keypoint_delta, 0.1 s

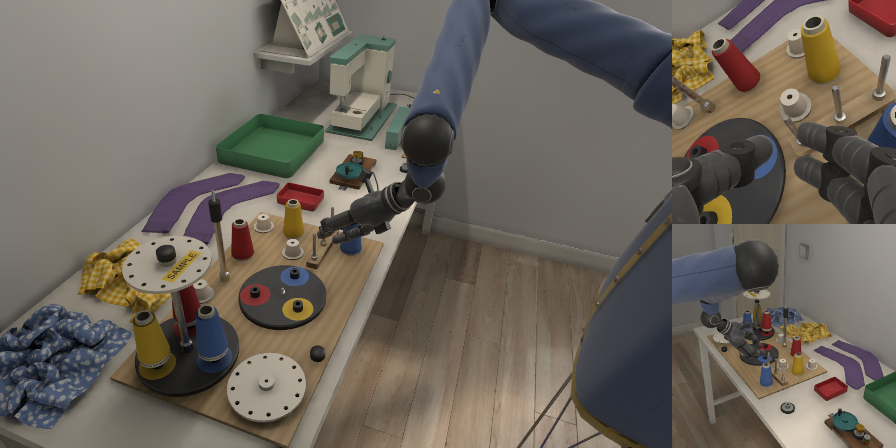R 13 625 837, -65 69 32, 70 37 62, 18, tips 0 -21 177, 15 20 178, -15 20 178. Base. Camera 1503, 2 58 81, 100 -4 0

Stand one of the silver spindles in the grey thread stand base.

R494506499508504510503500503t500500501i500499500m500499500 B500500500
